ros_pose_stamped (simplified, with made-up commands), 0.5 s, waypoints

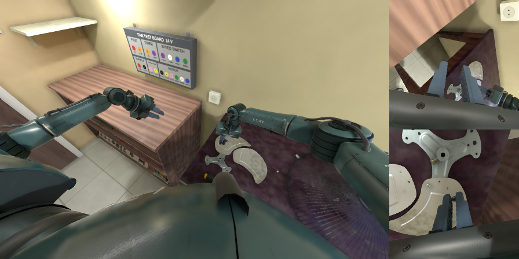R 534 -46 832, -4 13 -99, -6 99 13, 8. L 539 280 962, 46 -46 -76, 31 -72 62, 23. Base. Head 11 49. Camera 106 16 1396, 65 13 -75, 20 -98 0
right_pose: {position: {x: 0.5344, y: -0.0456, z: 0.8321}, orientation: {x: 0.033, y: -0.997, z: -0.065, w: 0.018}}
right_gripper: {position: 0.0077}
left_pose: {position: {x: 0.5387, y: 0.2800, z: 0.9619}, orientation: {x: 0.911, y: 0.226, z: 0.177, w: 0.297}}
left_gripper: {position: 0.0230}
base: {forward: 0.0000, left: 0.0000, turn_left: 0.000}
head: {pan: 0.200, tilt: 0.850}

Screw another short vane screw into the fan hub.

right_pose: {position: {x: 0.5371, y: -0.0500, z: 0.7860}, orientation: {x: 0.216, y: -0.976, z: -0.003, w: 0.001}}
right_gripper: {position: 0.0050}
left_pose: {position: {x: 0.5518, y: 0.3481, z: 0.9623}, orientation: {x: 0.951, y: 0.036, z: 0.305, w: 0.047}}
head: {pan: 0.201, tilt: 0.847}
